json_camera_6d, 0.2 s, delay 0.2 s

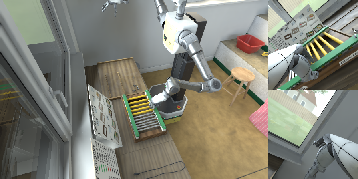R -233 -719 1510, -42 71 57, -90 -22 -39, 104, tips 9 -10 133, 25 112 135, 7 113 135, -11 113 131. L 162 133 1254, -2 69 73, 96 -19 20, 20, tips 14 -26 134, 16 -77 135, 7 -46 75, -11 -45 65. Base. Camera 1101, 0 -69 -73
{"right": {"position": [-0.233, -0.719, 1.510], "rotation": [0.152, 0.676, -0.722, -0.895, -0.215, -0.390], "gripper": 0.104, "thumb": [0.009, -0.010, 0.133], "index": [0.025, 0.112, 0.135], "middle": [0.007, 0.113, 0.135], "ring": [-0.011, 0.113, 0.131]}, "left": {"position": [0.162, 0.133, 1.254], "rotation": [-0.270, -0.703, 0.658, 0.963, -0.185, 0.197], "gripper": 0.020, "thumb": [0.014, -0.026, 0.134], "index": [0.016, -0.077, 0.135], "middle": [0.007, -0.046, 0.075], "ring": [-0.011, -0.045, 0.065]}, "base": [0.000, 0.000, 0.000]}

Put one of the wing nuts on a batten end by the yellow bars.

{"right": {"position": [-0.233, -0.719, 1.510], "rotation": [0.152, 0.674, -0.723, -0.896, -0.215, -0.389], "gripper": 0.104, "thumb": [0.009, -0.010, 0.133], "index": [0.025, 0.112, 0.135], "middle": [0.007, 0.113, 0.135], "ring": [-0.011, 0.113, 0.131]}, "left": {"position": [0.162, 0.112, 1.231], "rotation": [-0.270, -0.703, 0.658, 0.963, -0.185, 0.197], "gripper": 0.012, "thumb": [0.016, -0.032, 0.135], "index": [0.016, -0.070, 0.136], "middle": [0.007, -0.047, 0.080], "ring": [-0.011, -0.044, 0.071]}, "base": [0.000, 0.000, 0.000]}
